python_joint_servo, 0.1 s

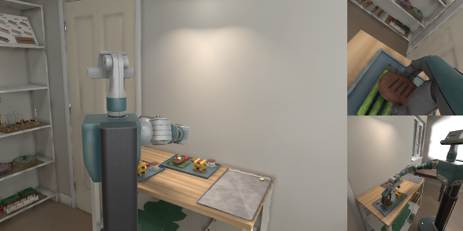R joints 69 33 -81 78 69 -46 7, 651 -45 59, 0 2 -100, 77 63 1, 51, tips 16 12 124, 23 78 125, 7 78 125, -10 42 56, -22 42 51. Torso joints 750. Base. Camera -922 29 691, 94 -24 -22, -24 -97 3
arm.servo_j([1.197, 0.578, -1.411, 1.369, 1.204, -0.805, 0.129])
arm.gripper.move(0.051)
arm.move_thumb(0.016, 0.012, 0.124)
arm.move_index(0.023, 0.078, 0.125)
arm.move_middle(0.007, 0.078, 0.125)
arm.move_ring(-0.010, 0.042, 0.056)
arm.move_little(-0.022, 0.042, 0.051)
torso.move(0.750)
base.move(0.000, 0.000, 0.000)

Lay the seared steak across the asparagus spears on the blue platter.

arm.servo_j([1.178, 0.575, -1.410, 1.354, 1.200, -0.777, 0.113])
arm.gripper.move(0.036)
arm.move_thumb(0.015, 0.020, 0.124)
arm.move_index(0.024, 0.074, 0.125)
arm.move_middle(0.006, 0.073, 0.124)
arm.move_ring(-0.010, 0.043, 0.056)
